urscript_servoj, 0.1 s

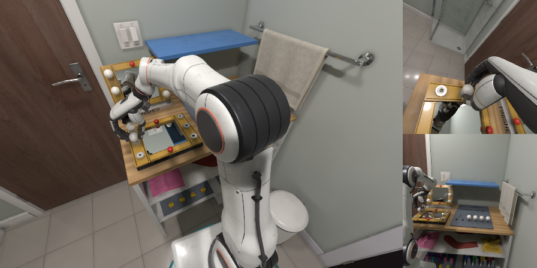R joints -12 11 97 19 70 -98, 570 236 92, -2 0 -100, 28 96 -1, 30, tips 22 40 176, 33 91 177, 9 93 177, -14 57 85, -30 57 77. Torso joints 335. Base. Head -20 45. Camera 18 129 584, 67 -24 -71, -34 -94 0
servoj([-0.2031, 0.1926, 1.6956, 0.3262, 1.2294, -1.7042])
rq_move(199)
set_thumb([0.022, 0.040, 0.176])
set_index([0.033, 0.091, 0.177])
set_middle([0.009, 0.093, 0.177])
set_ring([-0.014, 0.057, 0.085])
set_little([-0.030, 0.057, 0.077])
set_torso([0.335])
set_base([0.000, 0.000, 0.0000])
set_head([-0.3424, 0.7836])

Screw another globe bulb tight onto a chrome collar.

servoj([-0.2446, 0.0868, 1.8237, 0.3318, 0.9637, -1.3220])
rq_move(226)
set_thumb([0.024, 0.059, 0.171])
set_index([0.032, 0.084, 0.176])
set_middle([0.009, 0.084, 0.175])
set_ring([-0.014, 0.058, 0.081])
set_little([-0.030, 0.058, 0.075])
set_base([0.000, 0.000, -0.0001])
set_head([-0.3407, 0.7835])
